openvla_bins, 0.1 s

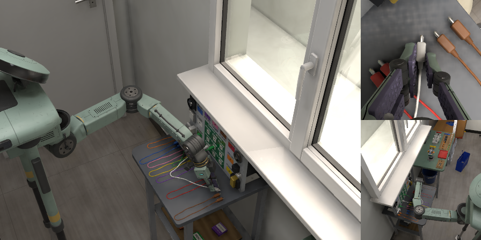R 137 282 2020, 34 74 57, -26 66 -70, 11. Base. Camera 2361, -1 -74 -68

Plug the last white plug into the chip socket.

126 123 125 128 128 127 0 128 128 128
